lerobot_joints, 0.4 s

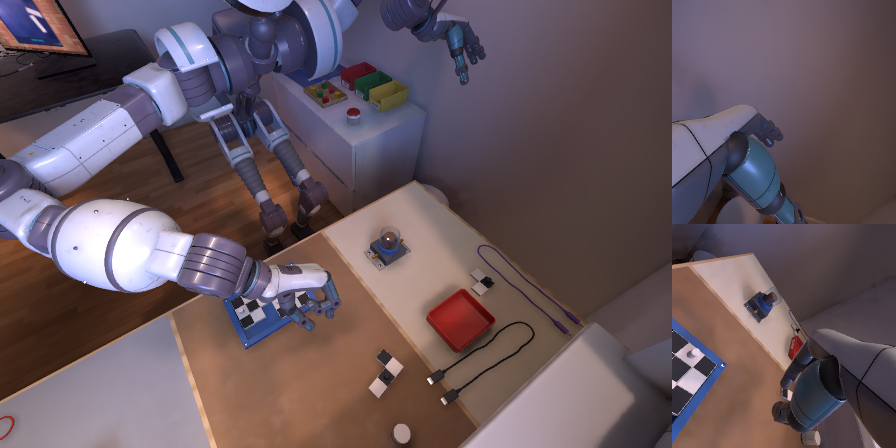R joints 125 67 -89 105 106 -45 -59, 779 -280 108, 42 -1 -91, 14 99 5, 11, tips 21 36 153, 23 81 155, 8 54 93. L joints 25 133 25 141 85 -101 -170, 550 400 322, 61 26 -75, 39 -92 0, 119, tips 21 14 152, 30 -130 154, 6 -130 154. Torso joints 276. Base. Camera 1010 -387 720, -51 36 -78, 61 79 -3
{"right_j1.pos": 124.8, "right_j2.pos": 67.3, "right_j3.pos": -89.5, "right_j4.pos": 105.2, "right_j5.pos": 106.0, "right_j6.pos": -45.4, "right_j7.pos": -59.1, "right_grip.pos": 9, "right_thumb_x.pos": 21.1, "right_thumb_y.pos": 35.9, "right_thumb_z.pos": 152.9, "right_index_x.pos": 23.2, "right_index_y.pos": 80.8, "right_index_z.pos": 154.8, "right_middle_x.pos": 8.4, "right_middle_y.pos": 54.3, "right_middle_z.pos": 92.9, "left_j1.pos": 25.4, "left_j2.pos": 132.8, "left_j3.pos": 24.9, "left_j4.pos": 141.1, "left_j5.pos": 85.2, "left_j6.pos": -100.6, "left_j7.pos": -170.3, "left_grip.pos": 100, "left_thumb_x.pos": 21.4, "left_thumb_y.pos": 13.5, "left_thumb_z.pos": 151.9, "left_index_x.pos": 29.9, "left_index_y.pos": -129.6, "left_index_z.pos": 153.6, "left_middle_x.pos": 5.8, "left_middle_y.pos": -130.1, "left_middle_z.pos": 154.5, "t1.pos": 276.2, "forward.pos": 0.0, "left.pos": 0.0, "turn_left.pos": 0.0}

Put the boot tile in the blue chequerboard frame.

{"right_j1.pos": 125.9, "right_j2.pos": 56.6, "right_j3.pos": -91.4, "right_j4.pos": 94.1, "right_j5.pos": 100.1, "right_j6.pos": -42.8, "right_j7.pos": -51.3, "right_grip.pos": 10, "right_thumb_x.pos": 20.9, "right_thumb_y.pos": 36.3, "right_thumb_z.pos": 152.9, "right_index_x.pos": 23.2, "right_index_y.pos": 80.9, "right_index_z.pos": 154.8, "right_middle_x.pos": 8.4, "right_middle_y.pos": 54.3, "right_middle_z.pos": 93.0, "left_j1.pos": 25.6, "left_j2.pos": 132.7, "left_j3.pos": 24.9, "left_j4.pos": 141.0, "left_j5.pos": 85.2, "left_j6.pos": -100.6, "left_j7.pos": -170.5, "left_grip.pos": 100, "left_thumb_x.pos": 21.4, "left_thumb_y.pos": 13.5, "left_thumb_z.pos": 151.9, "left_index_x.pos": 29.9, "left_index_y.pos": -129.5, "left_index_z.pos": 153.6, "left_middle_x.pos": 5.8, "left_middle_y.pos": -130.0, "left_middle_z.pos": 154.5, "t1.pos": 274.8, "forward.pos": 0.1, "left.pos": -0.1, "turn_left.pos": 0.0}
